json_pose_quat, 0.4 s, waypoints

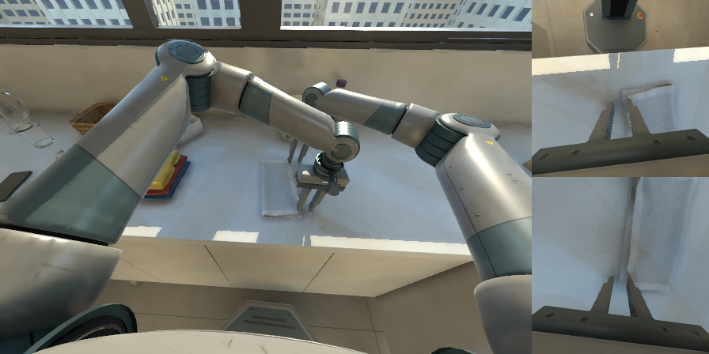R 688 -57 28, -2 14 -99, -9 99 14, 30. L 464 -89 27, -2 14 -99, -9 99 14, 30. Base. Head 6 48. Camera 135 6 521, 67 7 -74, 10 -99 0
{"right": {"position": [0.688, -0.057, 0.028], "rotation": [0.007, 0.048, -0.996, -0.071], "gripper": 0.030}, "left": {"position": [0.464, -0.089, 0.027], "rotation": [0.008, 0.047, -0.996, -0.071], "gripper": 0.030}, "base": [0.000, 0.000, 0.000], "head": [0.100, 0.829]}

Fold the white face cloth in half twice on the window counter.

{"right": {"position": [0.689, -0.071, 0.082], "rotation": [0.002, 0.048, -0.999, -0.002]}, "left": {"position": [0.466, -0.103, 0.082], "rotation": [0.003, 0.047, -0.999, -0.001]}}
